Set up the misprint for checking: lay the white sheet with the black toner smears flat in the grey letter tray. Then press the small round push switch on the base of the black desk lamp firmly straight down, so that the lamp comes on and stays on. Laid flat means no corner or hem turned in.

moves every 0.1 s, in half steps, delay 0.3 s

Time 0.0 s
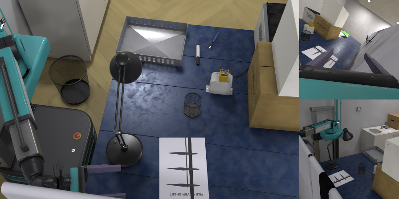C557 R472810369598516512518458411128e394799384

hold
R506500508496498504500
R519498521488498513460
R532498539478496523460
R542496551468494530460
R547494558461492535460
R545492560458492538472
R545488560457494536500
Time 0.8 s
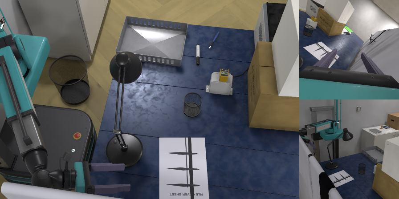C557 R477810375595529512525451417090e398794388

R544484558457494534500
R545480563457492531500
R547476564455492529500
R551470571454492528500
R556466578453490527500
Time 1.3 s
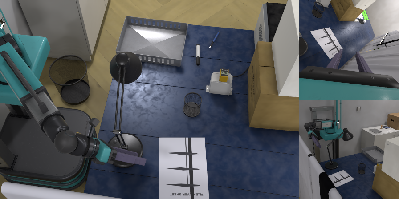C557 R489807390580559500548435441054e416773407

R559466586454490525500
R559466592458490524500
R557470596461488521500
R557474599462488519500
R555480602465488519500
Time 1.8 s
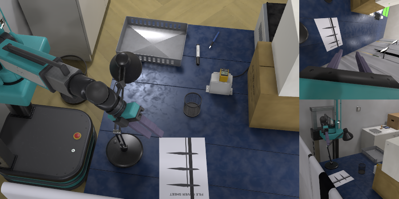C557 R503799410565573479568432474054e437758435

R553482606468488519500
R548488609469488521500
R544494611469488523500
R537502612469488526500
R529510614469490526500
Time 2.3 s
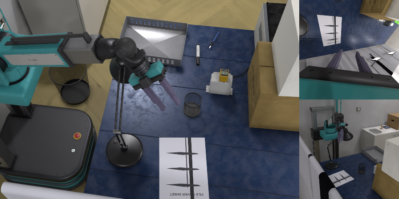C557 R518793436554575461582442502054e456751468

R522518615471492528500
R514526616472492532500
R507534614475492532500
R500538613478492532500
R494540605482492527500
